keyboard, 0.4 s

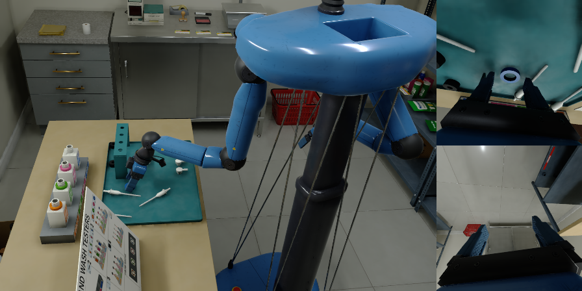R 479 1031 1510, -22 85 47, -90 0 -43, 94. L -281 1131 1293, -41 91 -5, 13 0 -99, 62. Base. Camera 1160, 4 58 81, 100 -7 0

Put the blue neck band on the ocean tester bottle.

L> a1 f8 x40
